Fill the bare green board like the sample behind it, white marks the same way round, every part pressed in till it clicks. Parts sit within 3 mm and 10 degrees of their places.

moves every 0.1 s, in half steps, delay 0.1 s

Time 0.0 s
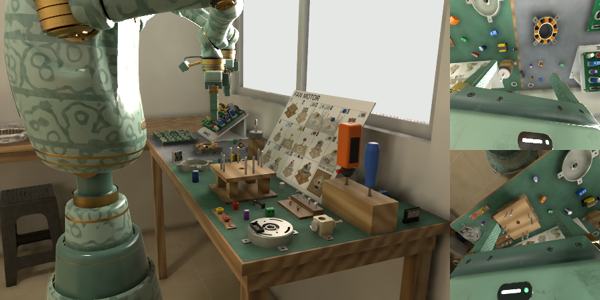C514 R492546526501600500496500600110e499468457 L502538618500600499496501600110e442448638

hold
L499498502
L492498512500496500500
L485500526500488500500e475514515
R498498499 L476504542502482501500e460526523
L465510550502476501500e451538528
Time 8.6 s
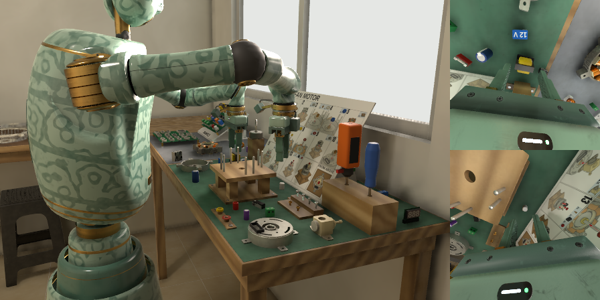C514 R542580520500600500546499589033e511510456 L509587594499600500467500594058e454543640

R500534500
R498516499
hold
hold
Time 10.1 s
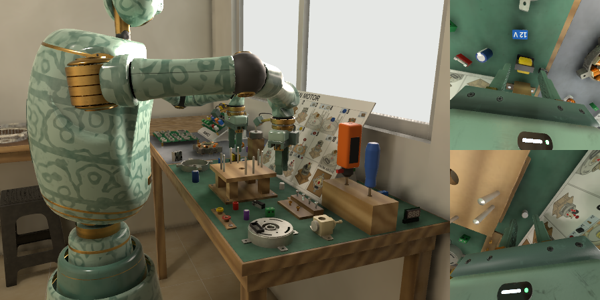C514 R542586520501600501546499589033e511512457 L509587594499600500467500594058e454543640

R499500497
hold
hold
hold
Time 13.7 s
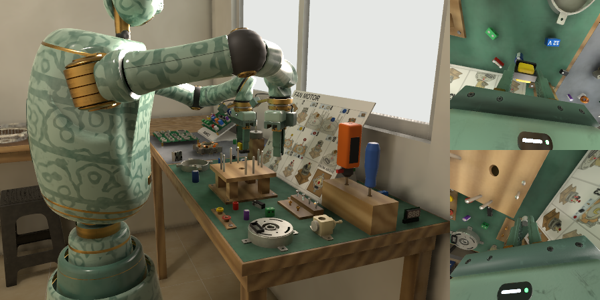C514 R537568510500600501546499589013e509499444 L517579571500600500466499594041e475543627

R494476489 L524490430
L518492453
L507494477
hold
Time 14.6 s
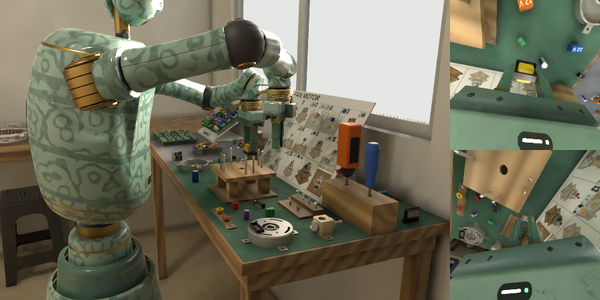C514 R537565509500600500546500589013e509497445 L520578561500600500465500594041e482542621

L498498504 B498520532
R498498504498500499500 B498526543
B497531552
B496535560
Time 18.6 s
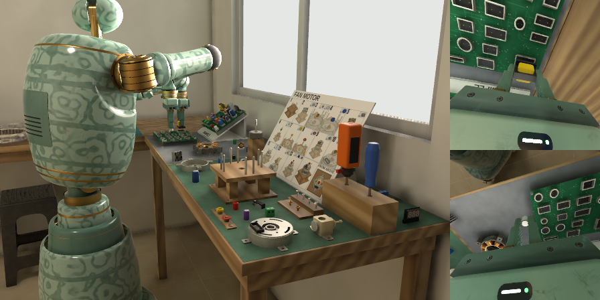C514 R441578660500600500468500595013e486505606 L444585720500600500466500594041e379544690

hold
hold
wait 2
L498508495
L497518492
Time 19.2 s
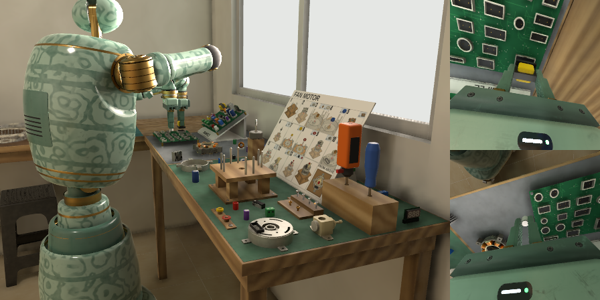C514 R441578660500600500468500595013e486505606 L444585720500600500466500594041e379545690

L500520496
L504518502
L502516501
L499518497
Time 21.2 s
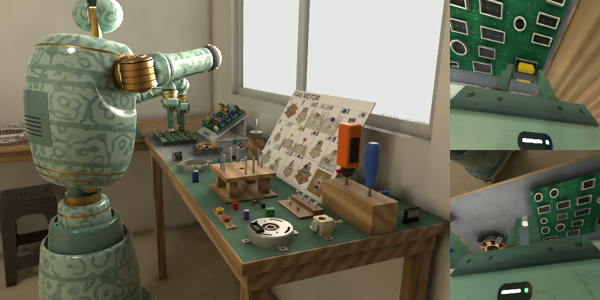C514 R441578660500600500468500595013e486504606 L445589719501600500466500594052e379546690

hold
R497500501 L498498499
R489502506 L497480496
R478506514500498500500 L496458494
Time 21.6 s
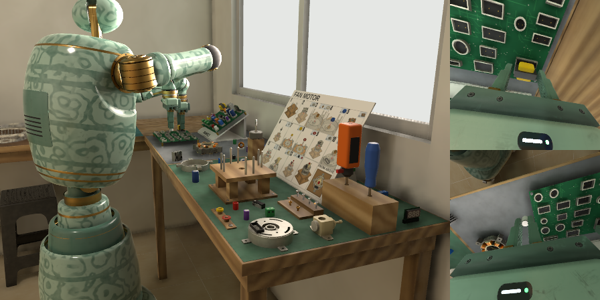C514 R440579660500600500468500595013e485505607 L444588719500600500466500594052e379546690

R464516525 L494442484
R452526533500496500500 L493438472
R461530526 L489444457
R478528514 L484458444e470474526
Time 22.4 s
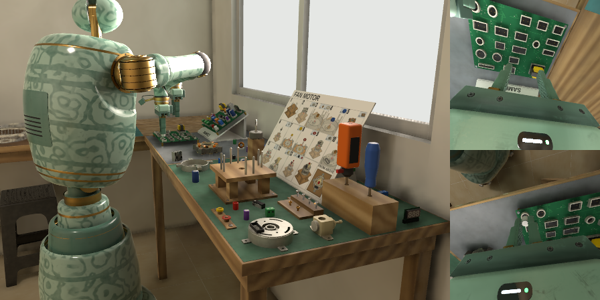C514 R431586667500600500465500594013e475511614 L440572704500600501466500594052e371538697

hold
hold
hold
R501510498
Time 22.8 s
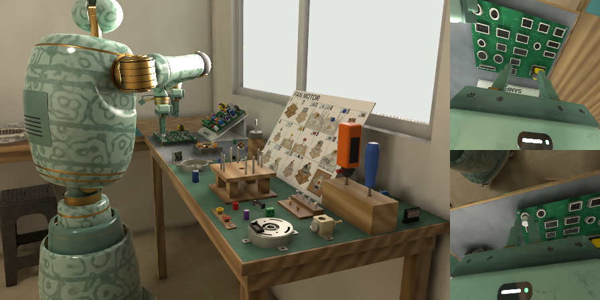C514 R431586667500600500465500594013e475511614 L440572704500600500466500594052e371538697

R501520498
R503522499
R504520500
R503516499
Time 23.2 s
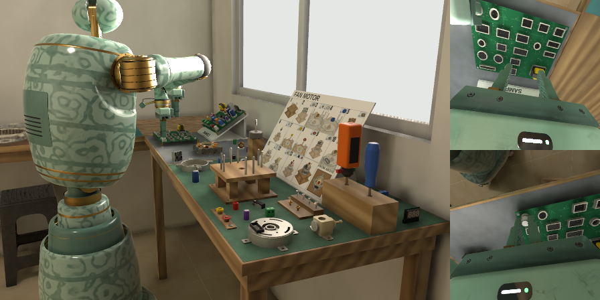C514 R432591667500600500465500594013e476513614 L440572704500600500466500594052e371538697

R499514497
hold
R499512497500498500500
hold
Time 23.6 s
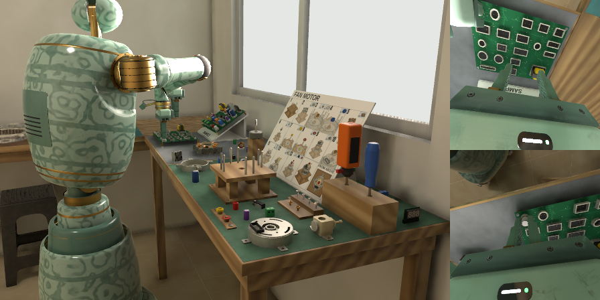C514 R432591667500600500465500594013e476514614 L440572703500600500466500594052e371538697

L500500500
hold
R499520497
R499526497
R499526497
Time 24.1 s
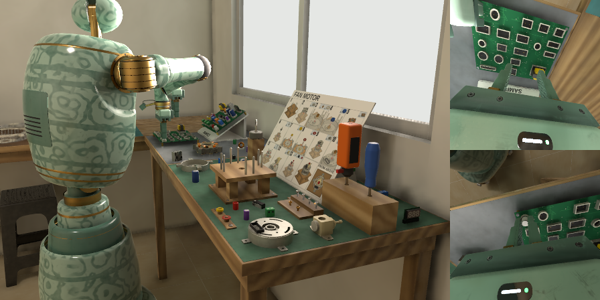C514 R431591667500600501465499594013e475514614 L440572703500600500466500594052e371538696

R500524496
R499510497
R499496497
R499492497
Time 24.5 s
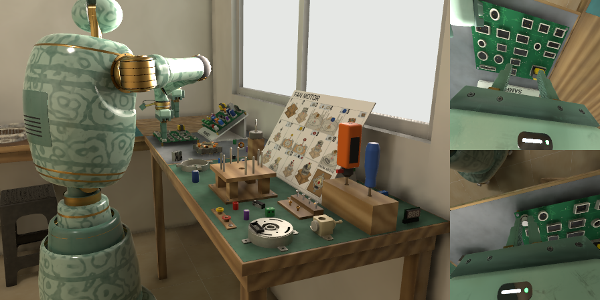C514 R431591667500600500465500594013e476514614 L440572704500600500466500594052e371539696

hold
hold
L499498497
R499492497500500500532 L499500497500498500480
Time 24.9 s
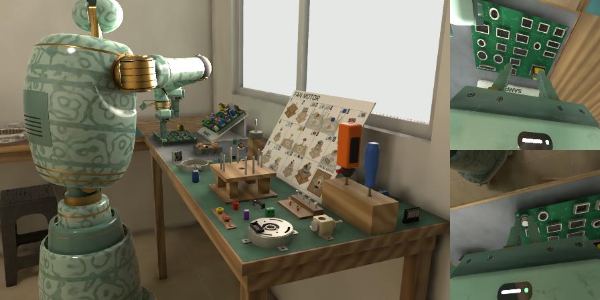C514 R431591667500600500465500594013e476514614 L440572704500600500466500594052e371538697

hold
L499498497500500500500
hold
R501494498 L500500500
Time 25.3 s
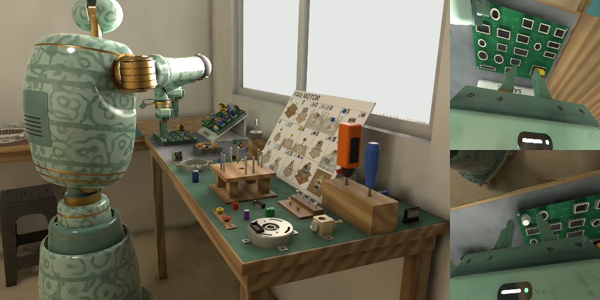C514 R431590667500600500465500594045e476513614 L440572703500600500466500594032e371538697

R503470493
R510446483 L501498494
R524434463 L506498469
R538432443 L512500442
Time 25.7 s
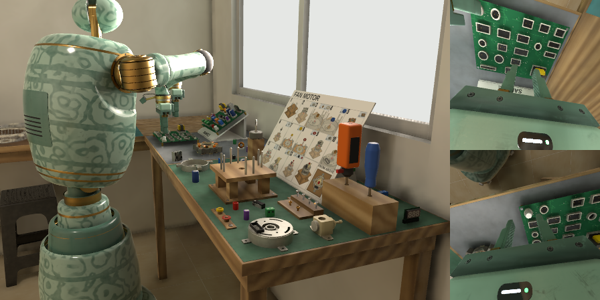C514 R434581663500600501465499594045e480506610 L441572701500600500466500594032e371538697

R547440427 L519498418
R552450418 L521498408
R553458415 L517498422e525500490
R552466416 L510500445
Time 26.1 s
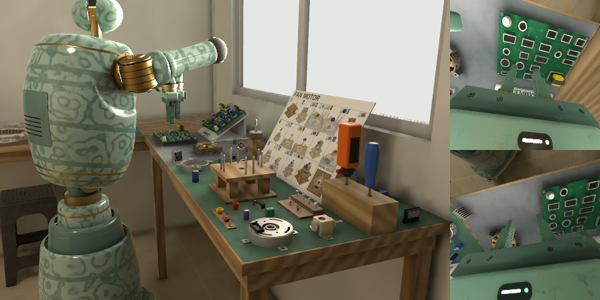C514 R445569646500600501465499594045e494497595 L445572683500600500466500594032e376537695

R542474434 L504500473
R528482455 L502498492
R513492477
hold
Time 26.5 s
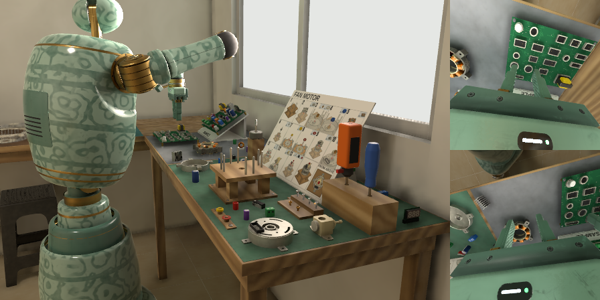C514 R452565636500600501465499594045e500494584 L445572680500600500466500594032e377537694

hold
hold
B499499500
B498497501
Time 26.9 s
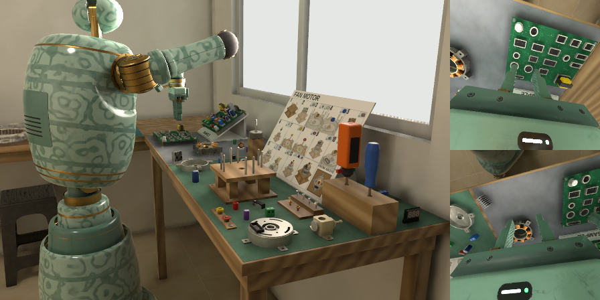C514 R452565635500600500465500594045e500494584 L445572680500600500466500594032e377537694

B496495502
B493492503
B490489504
B487486506
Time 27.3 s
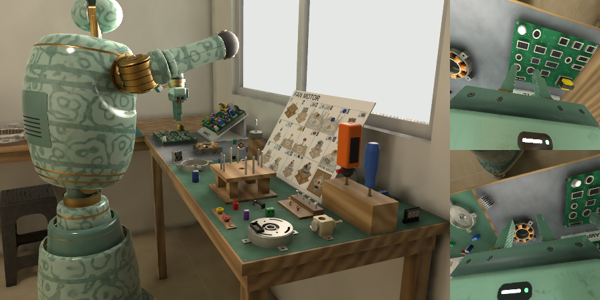C514 R452565632500600500464500593045e501494581 L445572676500600500465500594032e377537690

B485483507
B483481507
B481478508
B479475509
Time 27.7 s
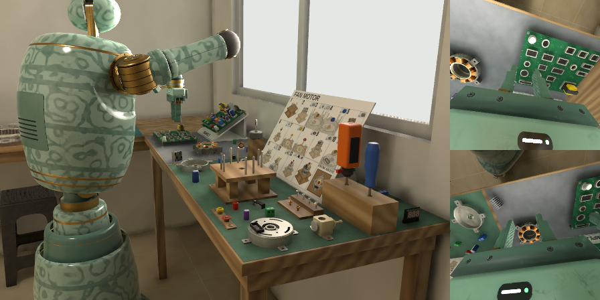C514 R452565622500600500462500592045e502494572 L444572667500600500463500593032e376537679

B476473510
B474471511
B473469512
B471467513
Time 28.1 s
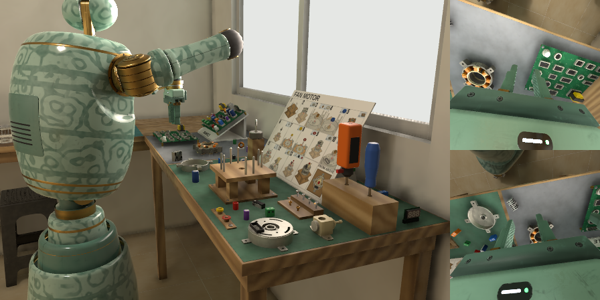C514 R452565608500600500459500591045e504494560 L443572652500600500460500592032e374537662

B469465513
B468463514
B466461514
B465459515
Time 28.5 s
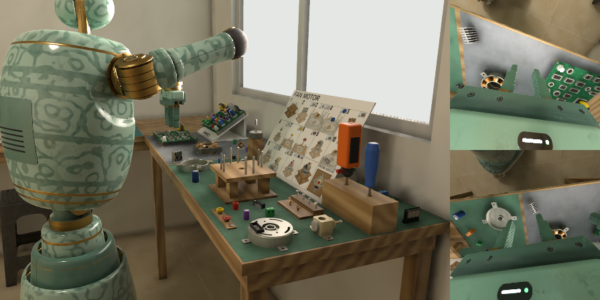C514 R454565590500600500455500589045e507494544 L443572634500600500456500590032e374537641

B464458516
B463457516
B462457516
B461456517
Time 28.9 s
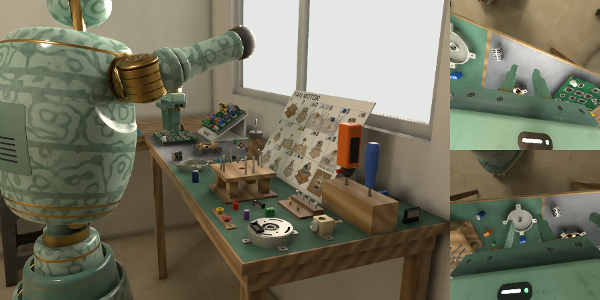C514 R456565570500600500451500587045e512494526 L443572612500600500452500588032e374537616

B461455517
B461454517
B460454517
B460454517
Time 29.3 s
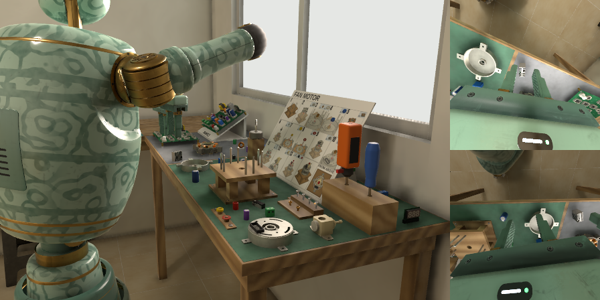C514 R460565548500600500446500584045e518494507 L445572590500600500447500585032e375537590

B460454517
B460454517
B461454517
B462455517
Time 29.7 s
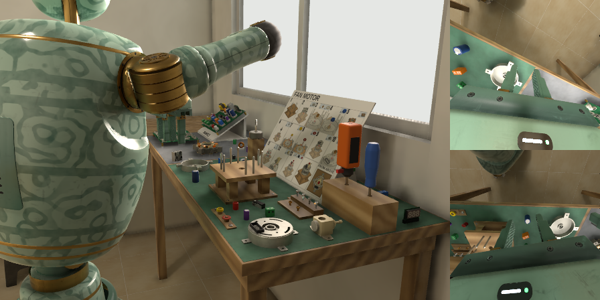C514 R466565526500600500442500581045e526494489 L448572567500600500443500582032e378537563

B462456516
B463458516
B464459516
B465460515
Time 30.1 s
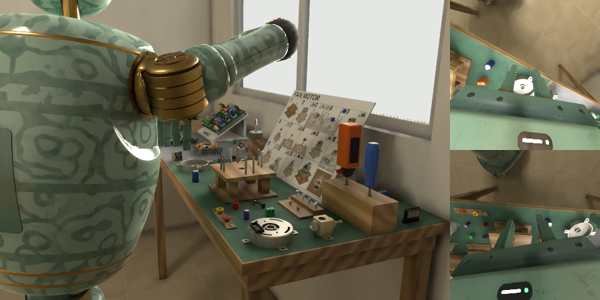C514 R471565506500600500438500578045e533494472 L452572546500600500439500579032e382537539

B466461514
B468462514
B469464513
B471467512
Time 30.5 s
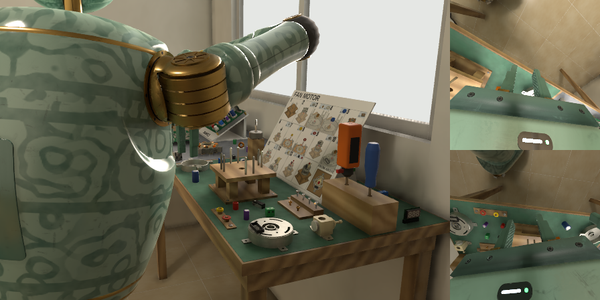C514 R477565488500600500435500576045e541494457 L456572528500600500435500576032e387537517

B473469512
B474471511
B476473510
B479476509
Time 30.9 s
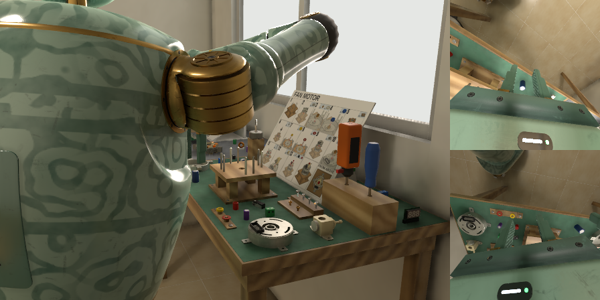C514 R482565474500600500432500573045e547494445 L460572513500600500433500574032e391537501

B481478508
B483481507
B485483507
B488486506
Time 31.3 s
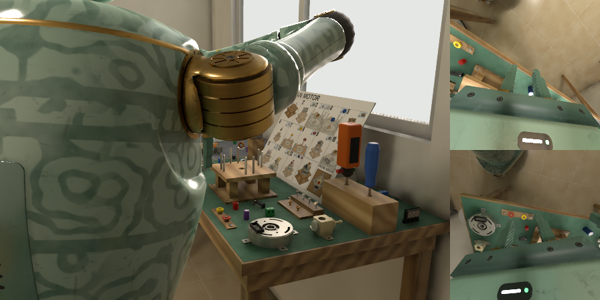C514 R486565466500600500431500572045e550494439 L462572505500600500431500573032e394537492

B490489504
B493492503
L498500499 B495495502
hold
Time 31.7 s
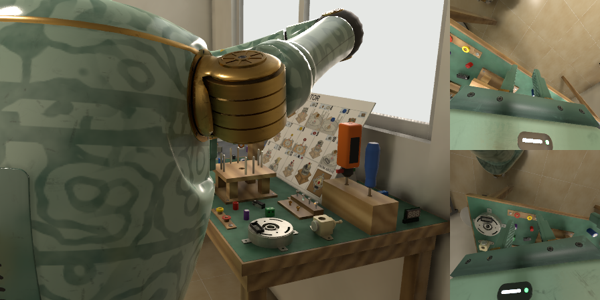C514 R488565462500600500430500571045e553494435 L464572500500600500430500572032e396537485

B499496501
B497489503
B494480505
B491472508
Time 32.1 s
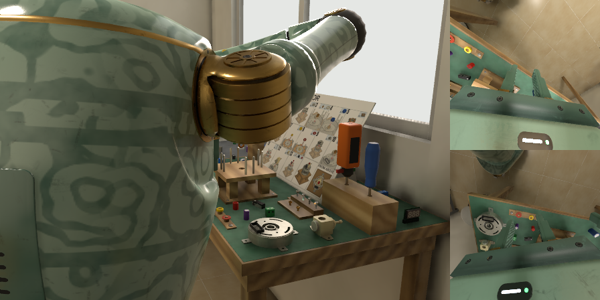C514 R491565460500600500429500570045e556494433 L466572497500600500430500571032e399537482

B489464510
B488458512
B487453513
B485450514
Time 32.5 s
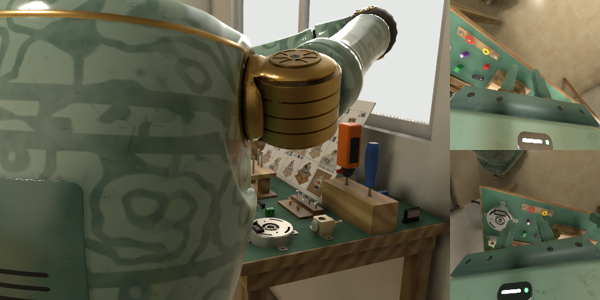C514 R503565451500600500427500568045e570494427 L478572488500600500427500569032e410537470

B485449514
B485450514
B486452513
B487456512
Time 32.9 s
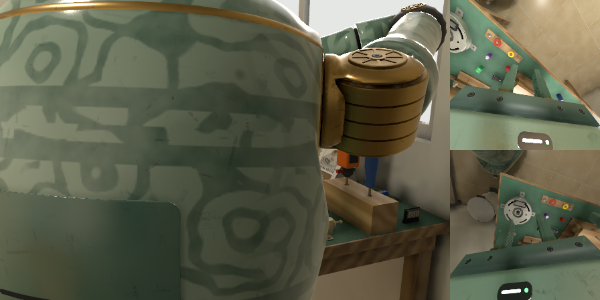C514 R519565441500600500424500565045e586494420 L492572477500600500425500566032e426537456

B489462511
B491469509
B494478506
B496487503
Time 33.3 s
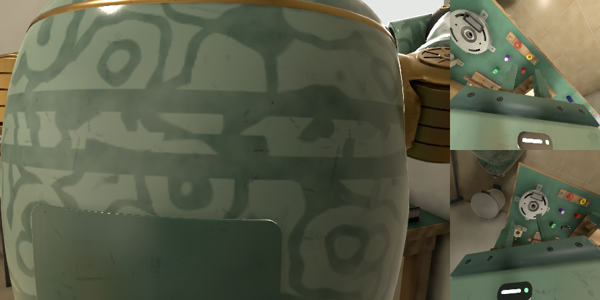C514 R530565435500600500422499563045e597494416 L502572470500600500423500563032e435537448

hold
hold
hold
hold
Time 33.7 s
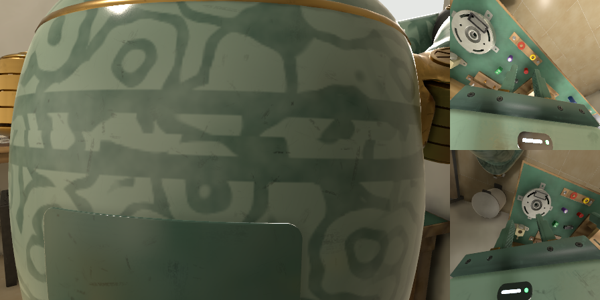C514 R530565435500600500422500562045e598494415 L502572470500600500423500563032e436537447

hold
hold
hold
R507472499500504500500 L509508495500508500500
R520446500497508501500 L520520494500518500500
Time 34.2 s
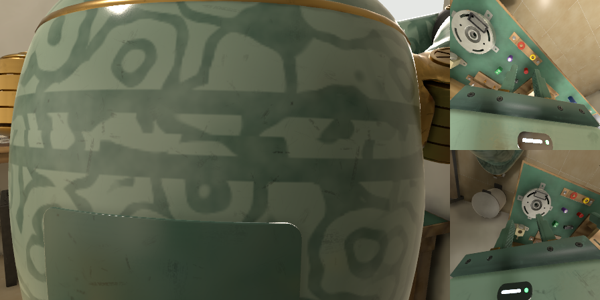C514 R531565435500600500422500563045e599493414 L502572470500600500423500564032e437538447

R548446501496520503500 L528528491500526500500
R575460504496532505500 L531536490500530500500
R592476506493540506500 L538548489500534500500
R599492506492542507500 L541554488500536500500e543556474
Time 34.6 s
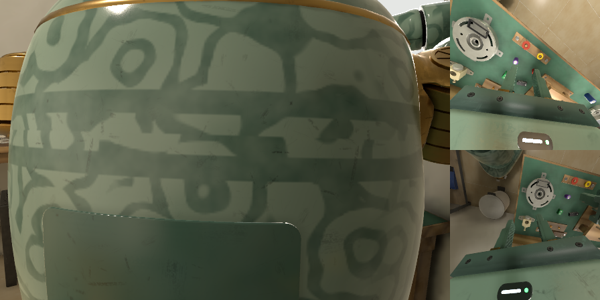C514 R543554435497600498435499576045e611490404 L509580468500600499438500578032e444546444

R599498506494542508500 L529548489503528499500e534550474
R599500506497544507500 L514536493503516499500e518534480
R599498506497544507500 L505518498e509516491
R600500507497542507500 Le504506497
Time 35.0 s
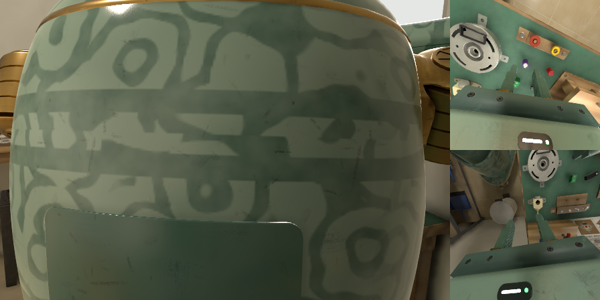C514 R565554437488599496463499593045e626496388 L514589466500600500453500588032e449553440

R600500509497542507500
R597498510498544508500
R598498513500546509500
R597498519500548509500
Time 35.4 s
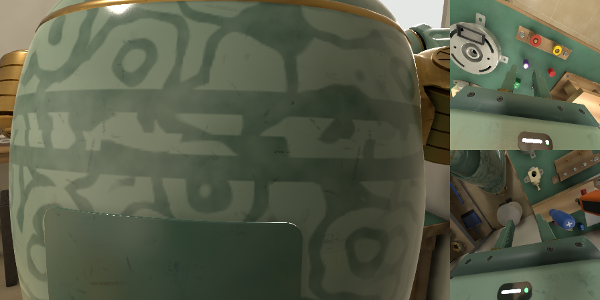C514 R587554439480598499496500600045e633501374 L514589466500600500452500588032e449554440

R582498543501558512500
R560498570503568512500
R529500593506572511500 L498500499
R504498605507572512500e483502550
